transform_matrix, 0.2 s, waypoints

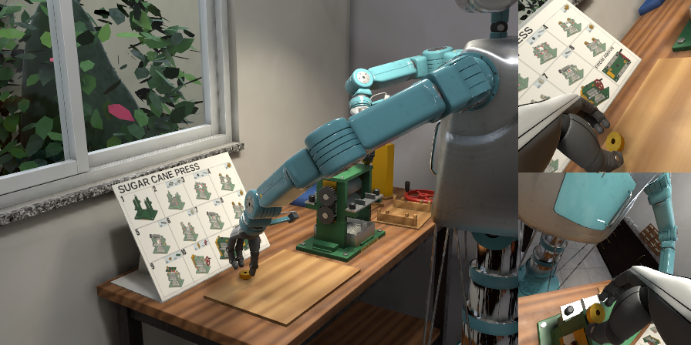R 397 -73 250, 0 0 -100, -56 83 0, 40, tips 15 19 125, 21 74 125, 4 74 125. L 503 377 41, 0 0 -100, -95 32 0, 42, tips 15 -18 124, 21 -75 125, 4 -76 125. Base. Camera -343 1433 647, 58 -77 -26, -80 -60 -2
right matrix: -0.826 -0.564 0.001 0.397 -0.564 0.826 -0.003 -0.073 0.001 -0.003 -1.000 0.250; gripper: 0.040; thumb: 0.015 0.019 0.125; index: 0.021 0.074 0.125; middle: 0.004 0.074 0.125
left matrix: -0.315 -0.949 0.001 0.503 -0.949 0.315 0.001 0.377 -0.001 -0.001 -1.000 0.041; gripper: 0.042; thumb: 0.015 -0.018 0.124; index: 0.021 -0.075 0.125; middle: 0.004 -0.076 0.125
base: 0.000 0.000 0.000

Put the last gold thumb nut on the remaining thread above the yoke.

right matrix: -0.834 -0.552 0.004 0.397 -0.552 0.834 -0.002 -0.073 -0.002 -0.004 -1.000 0.238; gripper: 0.026; thumb: 0.016 0.028 0.123; index: 0.021 0.069 0.124; middle: 0.004 0.071 0.124
left matrix: -0.321 -0.947 -0.001 0.503 -0.947 0.321 -0.003 0.377 0.003 0.000 -1.000 0.025; gripper: 0.032; thumb: 0.015 -0.022 0.124; index: 0.021 -0.074 0.125; middle: 0.004 -0.075 0.125
